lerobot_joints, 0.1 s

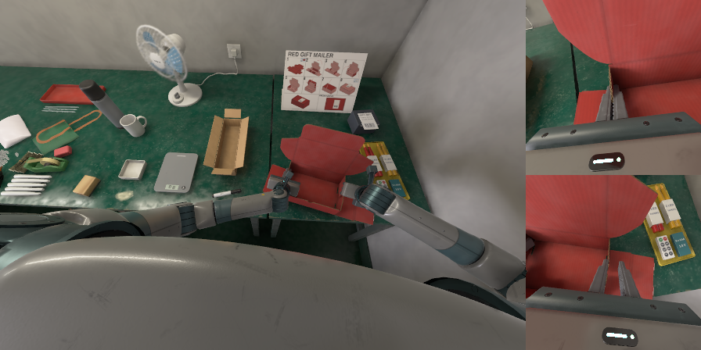R joints 18 51 -58 123 11 -77 74, 489 -296 103, 51 -8 -86, -16 -99 0, 24. L joints 20 11 -71 87 -32 -60 77, 578 -39 28, 82 -12 -56, -15 -99 0, 2. Torso joints 874. Base. Camera 115 9 831, 47 8 -88, 16 -99 0
{"right_j1.pos": 18.0, "right_j2.pos": 51.4, "right_j3.pos": -57.8, "right_j4.pos": 123.5, "right_j5.pos": 11.4, "right_j6.pos": -76.7, "right_j7.pos": 74.4, "right_grip.pos": 19, "left_j1.pos": 20.2, "left_j2.pos": 11.4, "left_j3.pos": -71.4, "left_j4.pos": 86.6, "left_j5.pos": -31.8, "left_j6.pos": -60.3, "left_j7.pos": 77.3, "left_grip.pos": 2, "t1.pos": 874.2, "forward.pos": 0.0, "left.pos": 0.0, "turn_left.pos": 0.0}

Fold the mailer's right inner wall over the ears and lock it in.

{"right_j1.pos": 23.8, "right_j2.pos": 58.5, "right_j3.pos": -54.7, "right_j4.pos": 120.1, "right_j5.pos": 37.2, "right_j6.pos": -76.4, "right_j7.pos": 64.4, "right_grip.pos": 5, "left_j1.pos": 18.2, "left_j2.pos": 10.6, "left_j3.pos": -71.5, "left_j4.pos": 82.8, "left_j5.pos": -40.1, "left_j6.pos": -58.2, "left_j7.pos": 83.7, "left_grip.pos": 0, "t1.pos": 873.0, "forward.pos": 0.0, "left.pos": 0.0, "turn_left.pos": 0.0}
